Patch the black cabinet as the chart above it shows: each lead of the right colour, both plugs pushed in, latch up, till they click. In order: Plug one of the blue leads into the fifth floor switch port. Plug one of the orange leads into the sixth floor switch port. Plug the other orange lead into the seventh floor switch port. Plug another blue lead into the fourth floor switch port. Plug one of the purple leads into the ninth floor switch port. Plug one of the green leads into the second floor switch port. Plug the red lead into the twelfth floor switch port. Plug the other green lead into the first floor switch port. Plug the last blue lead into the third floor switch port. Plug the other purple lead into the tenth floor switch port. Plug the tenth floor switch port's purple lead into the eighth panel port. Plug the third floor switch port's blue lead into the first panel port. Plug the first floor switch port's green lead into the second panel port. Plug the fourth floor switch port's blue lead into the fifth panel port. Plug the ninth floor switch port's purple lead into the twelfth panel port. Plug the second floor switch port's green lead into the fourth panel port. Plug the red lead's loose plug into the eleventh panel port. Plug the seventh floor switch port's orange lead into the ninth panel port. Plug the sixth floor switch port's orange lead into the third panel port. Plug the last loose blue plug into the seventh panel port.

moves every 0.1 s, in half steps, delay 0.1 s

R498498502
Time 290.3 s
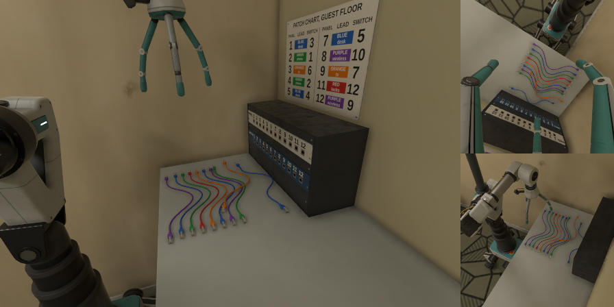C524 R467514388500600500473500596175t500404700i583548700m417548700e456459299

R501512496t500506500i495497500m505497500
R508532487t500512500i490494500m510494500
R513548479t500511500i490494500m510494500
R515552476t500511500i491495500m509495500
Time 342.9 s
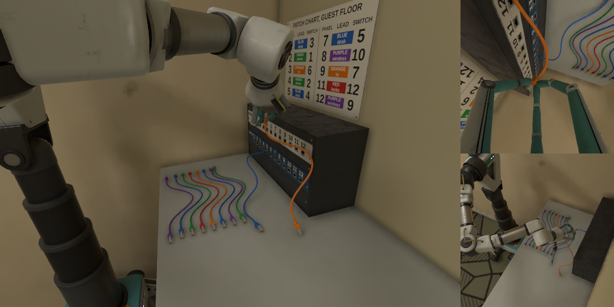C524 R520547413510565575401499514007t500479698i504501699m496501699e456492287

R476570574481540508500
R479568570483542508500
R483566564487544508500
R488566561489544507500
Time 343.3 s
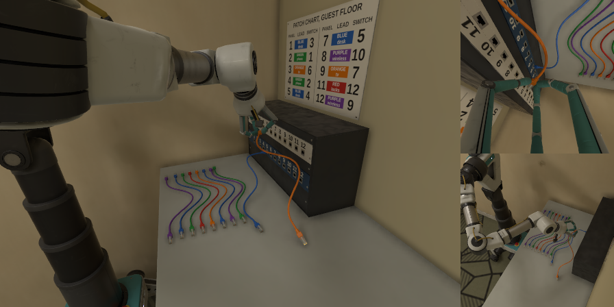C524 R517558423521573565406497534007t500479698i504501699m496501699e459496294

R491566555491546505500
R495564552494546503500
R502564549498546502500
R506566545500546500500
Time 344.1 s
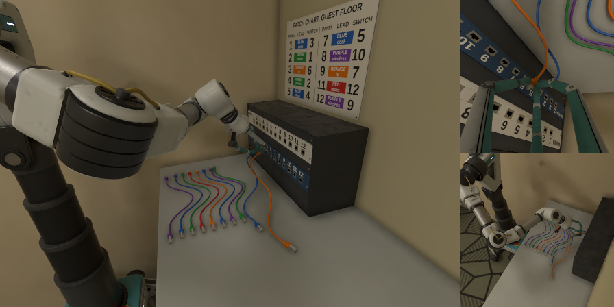C524 R520583438548576544435497576007t500479698i504501699m496501699e458522319

R506528513503512490500
hold
R500502502
hold
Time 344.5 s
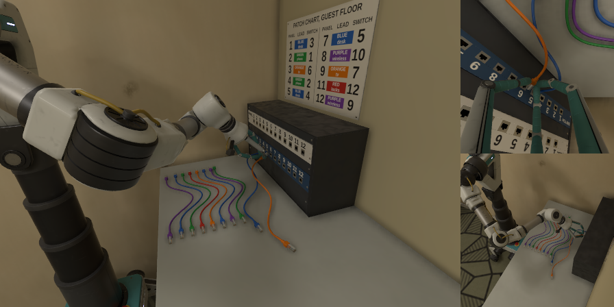C524 R522587439554573543439499579007t500479698i504501699m496501699e456527322

hold
hold
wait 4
R506498501503504506500
R514496502506508513500
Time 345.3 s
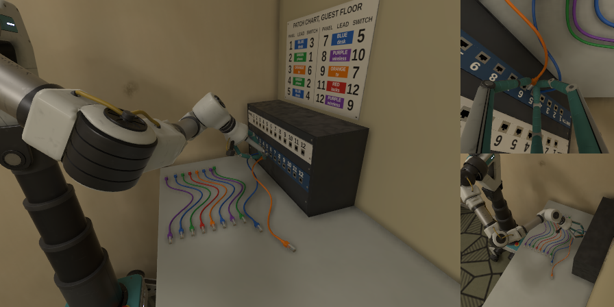C524 R522587439553573543439498579007t500479698i504501699m496501699e456527322

R516496502506508513500
R512500502
R508504497
R505504495
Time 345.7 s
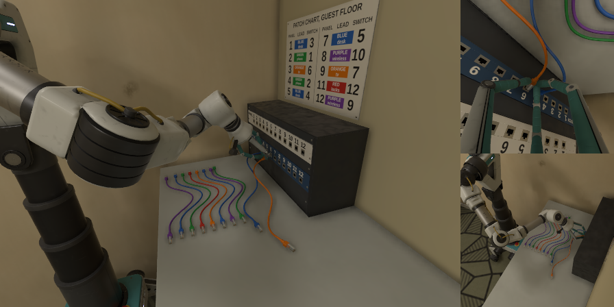C524 R525587439550575543442492581007t500479698i504501699m496501699e456526323

R503504494i486493494
hold
hold
hold
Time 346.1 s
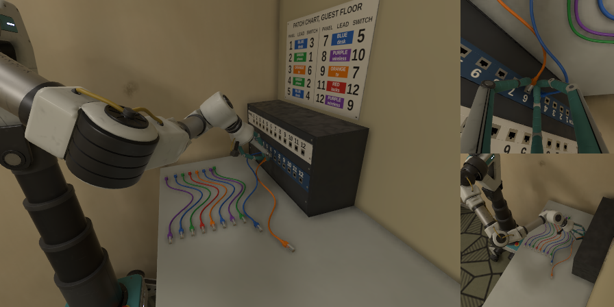C524 R525588439550575543442492581007t500479698i505501699m497501699e456526323

hold
R501496504497508510500
R503492506491512519500
R505488511488516527500t500508498i485493493m513493494
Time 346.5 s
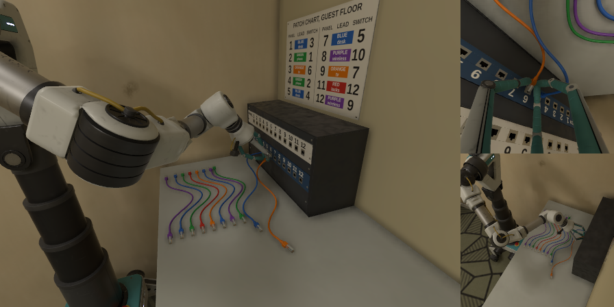C524 R525588439548578540445491583007t500479698i505501699m497501699e457525325

R505488511488518529500
R505488511491520525500t500510498i482492493m515492494e524470548
R502488512495522520500t500511497i480490491m516491492e517478543
R502488512498524512500t500512497m517490492
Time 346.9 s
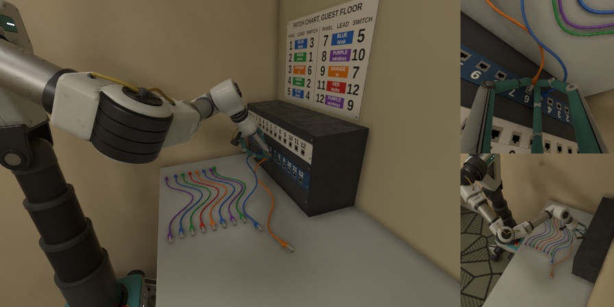C524 R526587439540586531457488589006t500480698i506501700m498502699e461520333

R502486512501526506500
R504486513500520502500
hold
R505492511499506496500
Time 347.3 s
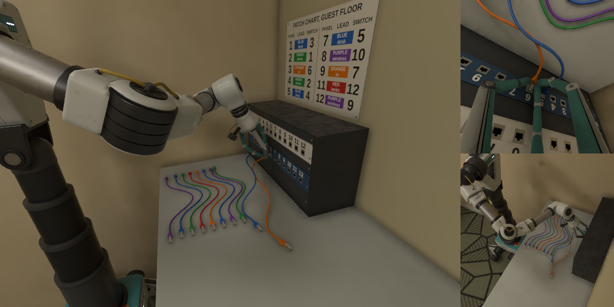C524 R526586440540588526468487594006t500479698i506500700m499501698e462520337

R507494509501506494500
R507494509501506492500
R507494507501506492500
hold
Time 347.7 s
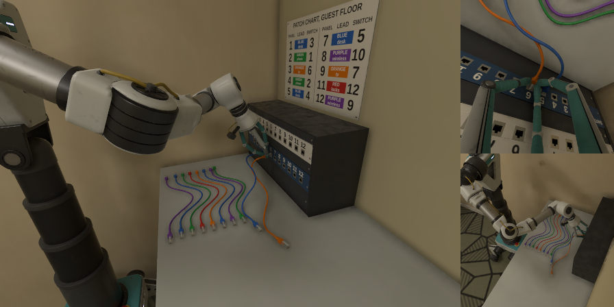C524 R527585441543587525471488595006t500479698i507500700m499500698e461520338

hold
hold
hold
hold
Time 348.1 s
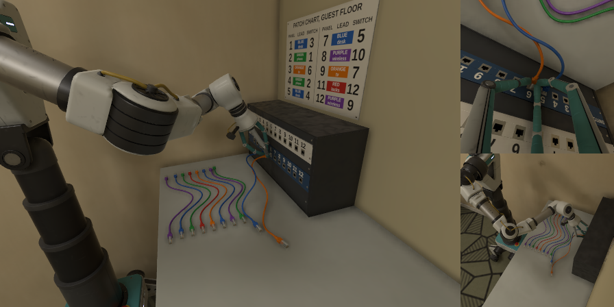C524 R527585441545586524472488595006t500479698i507500700m499501698e461521339

Rt500495500i499503500m495503501
Rt500495499
Rt500496499
Rt500495500m497503501
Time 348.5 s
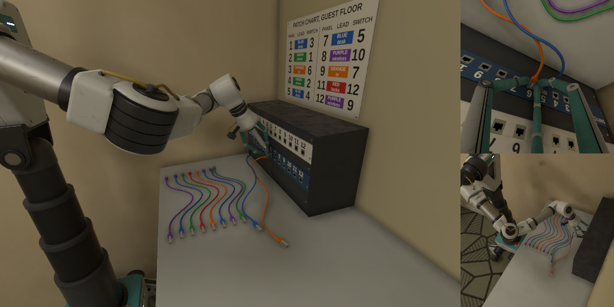C524 R528585441545586524472488595012t500475697i507503700m497502699e461521339

Rt500497501m494504502
Rt500499501m492505503
R499496504m491505503
Rt500501500
Rm491503502
Rm491502502
hold
Rm491501502
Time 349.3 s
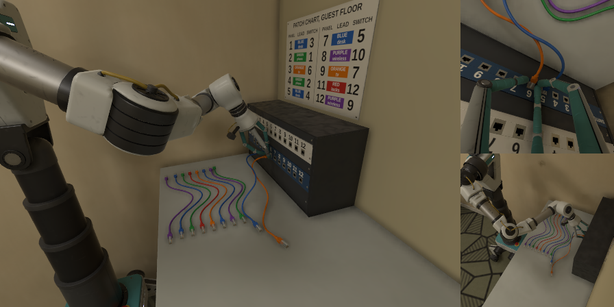C524 R527585441545586524471488595015t500473698i507504700m495503700e461521339

hold
Rm492501501
R496498501496496501500t500502501i495498499m503499500
R488500498489488505500m503499500
R479504493481480506500t500503501
R469508488477474507500t500504500
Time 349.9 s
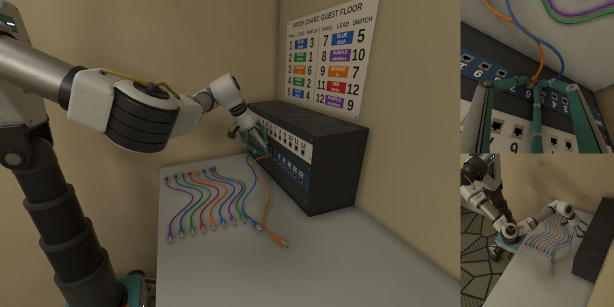C524 R526585441543588523466492594012t500475699i505503700m495502700e462519339

R469508488477478507500t500505500
R481502491485486504500t500505500
Rt500505500m502499499
Rt500505500
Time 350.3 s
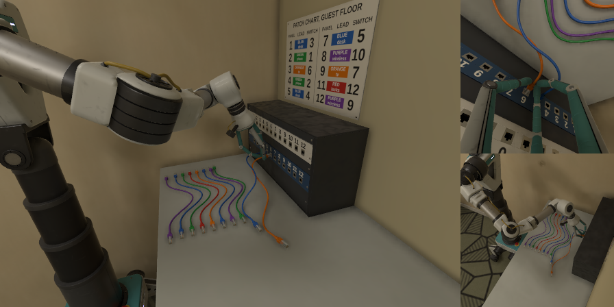C524 R522587439538591518457500590007t500482699i505503700m495502700e463517340

Rt500505500
Rt500501500i497499499m503500499
R498498500t500513495i481489491m520490491
Rt500524490i469483483m532483483
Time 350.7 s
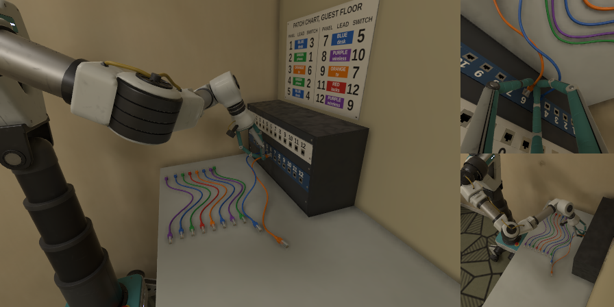C524 R523587438538591518457500590003t500485699i504501699m496501700e463517340

R498498500t500518493i475487487m526486487
R498498502t500521492i471485485m530484484
R499496504t500525490i467483481m534481480
R501492506t500527489i464482479m536480478
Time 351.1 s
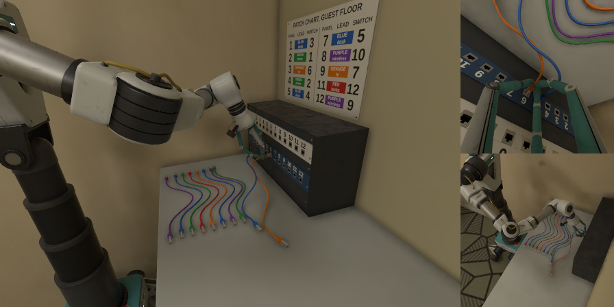C524 R523587438538591518457500590001t500486699i503499699m497501700e463517340

R505490507
R509490507t500529487i462481477m538479476
R513492508t500533485i458478473m542476472
R515492508t500536482i454476468m546474467
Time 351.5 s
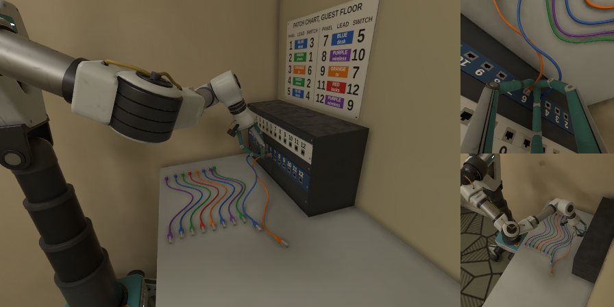C524 R523586439538591517457500590001t500486698i503499699m497501699e463517341

R519492509t500538481i452475466m548473465
R521492509
R525492509
R527490510
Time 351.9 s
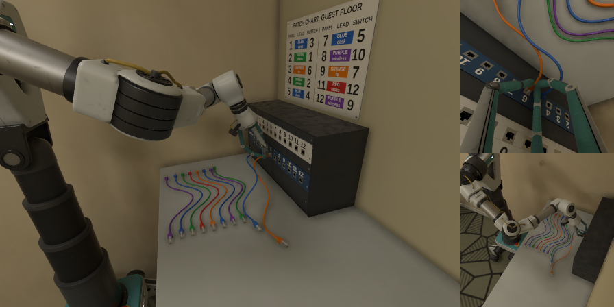C524 R525586439537591517457500591000t500487698i503499698m497501699e463516342

R521492507
R522490505t500537482
R518492504i452475467
R512492504
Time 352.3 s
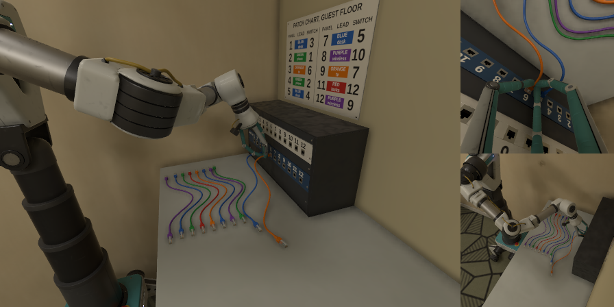C524 R525586440537591517457500590000t500487698i503500698m497501699e464516343

R504494501
R500494500
R496496499
R494496499
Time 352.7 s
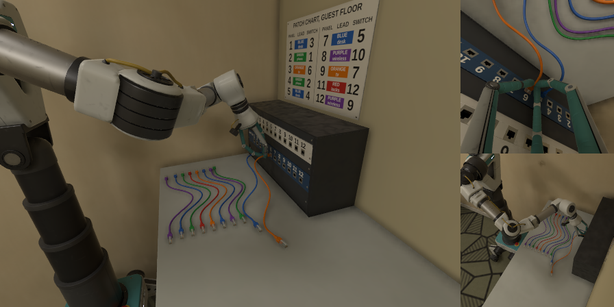C524 R525586439538591517458500591000t500487698i503499698m497501699e463516342

R494496499
hold
hold
hold
Rt500487499i502504501m497502500
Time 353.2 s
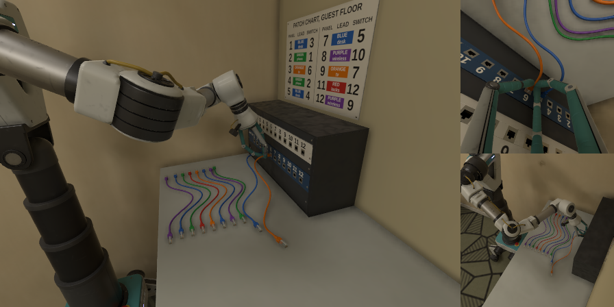C524 R525586439538591518457500590000t500487698i503499698m497501699e463517341

Rt500489498
Rt500489498
Rt500489502
Rt500495503
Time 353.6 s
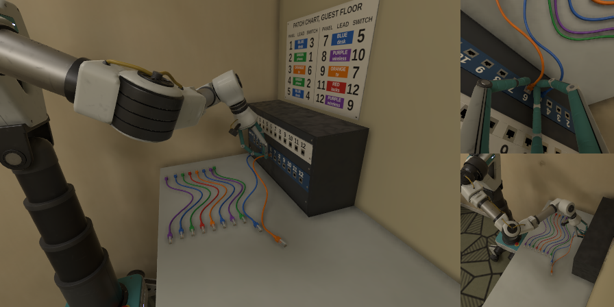C524 R524586439538591518457500590012t500476696i505502699m494503700e463517341

hold
hold
hold
hold
R484480500
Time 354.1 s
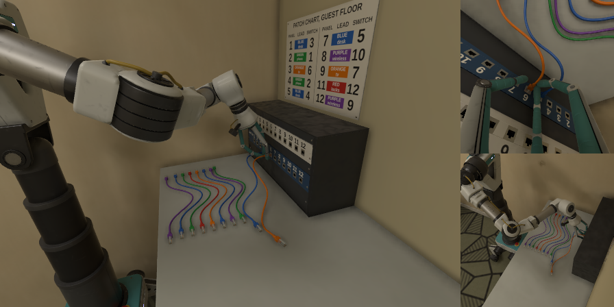C524 R524586439538591518457500590016t500471699i506503699m494503699e463517341

R468462498500498500500
R450452499500492500500
R437456502500482500500
R432476509500470502500
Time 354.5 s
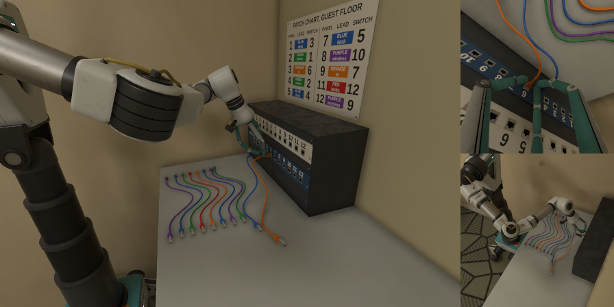C524 R519581439538591519455500589016t500471699i506503699m494503699e464515337

R431494515500462502500e502492468
R433508519500456502500
R435512520502454502500
R435514520502454502500
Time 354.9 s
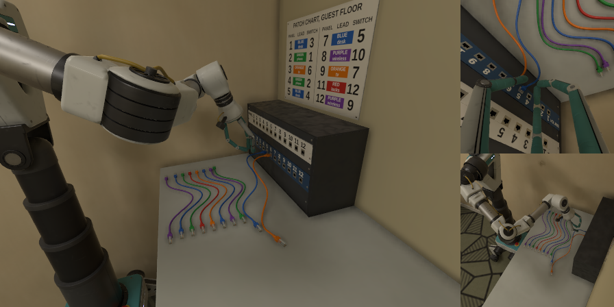C524 R509579441533591526439500579016t500471699i506503699m494503699e464515334

R435514520502454502500
R435514520500454502500
R437512522500454502500
R437512522500454502500
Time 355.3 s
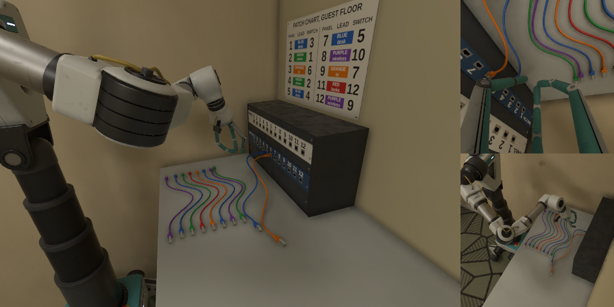C524 R496582445523591535418499557016t500471699i506503699m494503699e464515330

R437512522500454502500
R437514522500454502500
R437514522500454502500
R436512524502454502500
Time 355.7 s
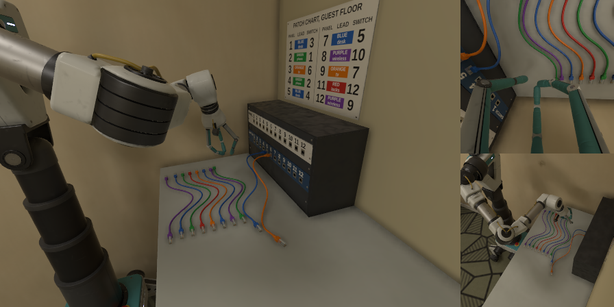C524 R487585448513591539407498536016t500471699i506503699m494503699e464514330

R436512524500454502500
R436512524500454502500
R438512524500454502500
R438514524500454502500
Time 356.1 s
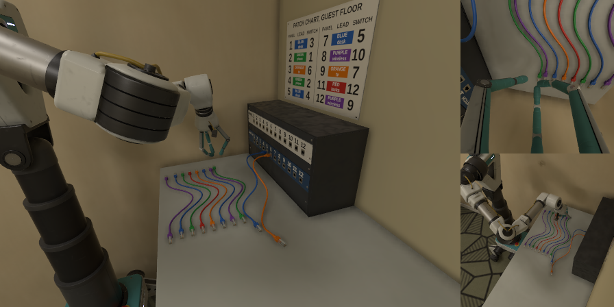C524 R475587452501591541401497510016t500471699i506503699m494503699e464514332

R438514524500454502500
R436514524500454500500
R438512524500454500500
R438512526500454502500
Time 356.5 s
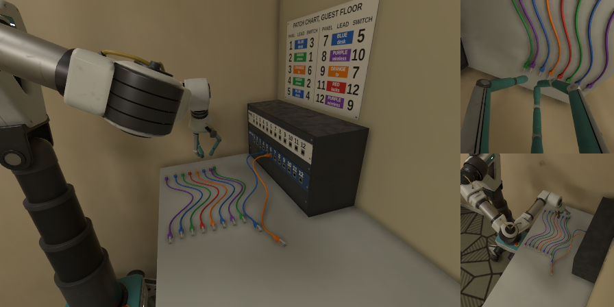C524 R463590457488591539402496479016t500471699i506503699m494503699e465513338

R440512524498456502500
R447510521498462502500
R459508517498472500500
R474504511500484500500
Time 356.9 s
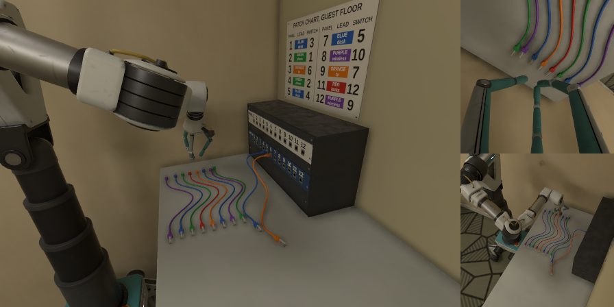C524 R453592460479591535410495458016t500471699i506503699m494503699e465513344

R487500504500492500500
hold
hold
hold
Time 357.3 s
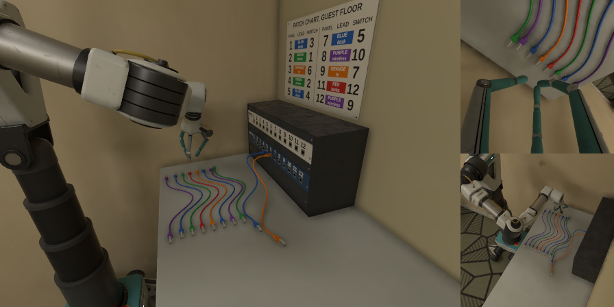C524 R450593461476591533413495451016t500471699i506503699m494503699e465512346

R503512492500502500500
R511528481502504500500e498506482
R514544472e494514471
R516552468502504500500
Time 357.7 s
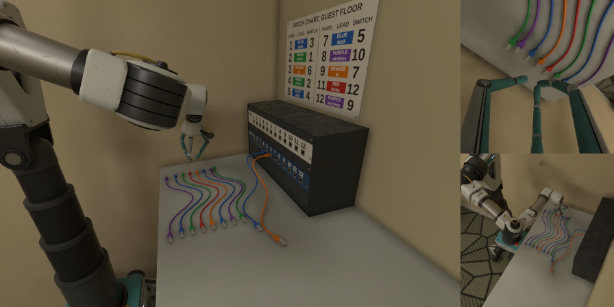C524 R452597458476591534412495452016t500471699i506503699m494503699e465513343

R511550475
R506544485
R503528494500502500500
hold
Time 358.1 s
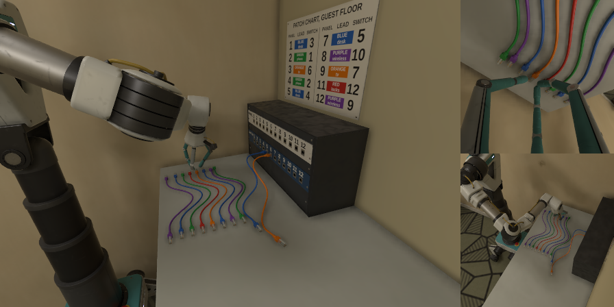C524 R454604455476591535412495453016t500471699i506503699m494503699e463517341

hold
R496498501500500500500
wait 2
R498510502498498500500
R498522502
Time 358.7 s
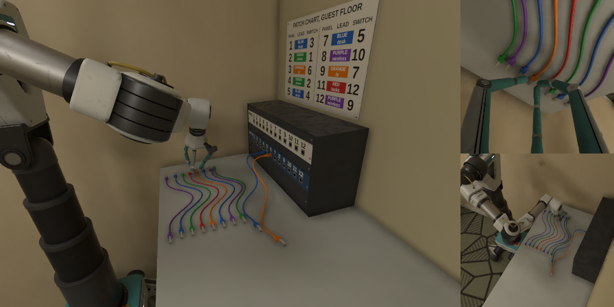C524 R454605455476591535412495454016t500471699i506503699m494503699e463517341

R496522501
R498512502498498498500
Rt500500501
Rt500500502
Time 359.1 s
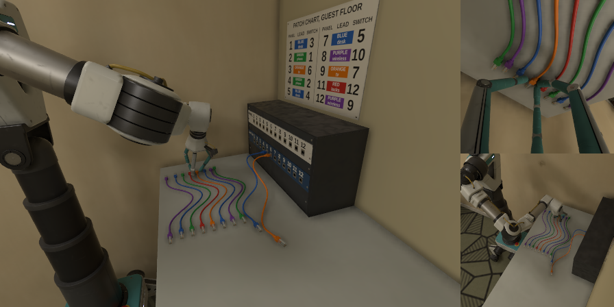C524 R454608455476591534412495453015t500471699i505503699m494503700e462518342

Rt500499502i501500501
Rt500498502
Rt500506499i496498500m504498500
Rt500507499
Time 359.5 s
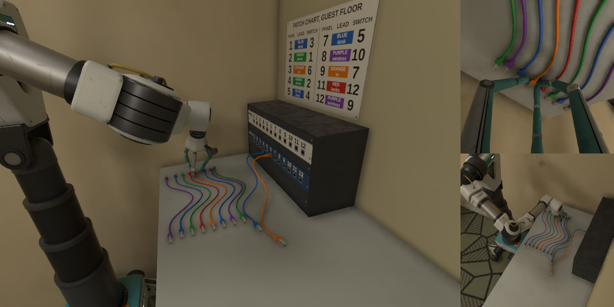C524 R454608455477591533412495452015t500473701i506503700m494503699e462518342

Rt500508499
Rt500501500i497498499m504499499
Rt500506498i491495496m510496496
Rt500511496i484491492m517492492
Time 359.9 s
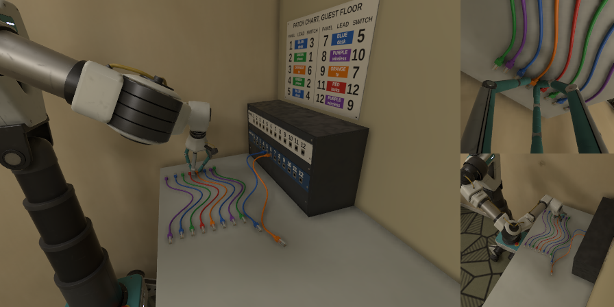C524 R454608455477591533412495452009t500478700i504502700m495502700e462518342

Rt500514495i481489490m520490490
hold
Rt500508498i486492494m514494494
hold
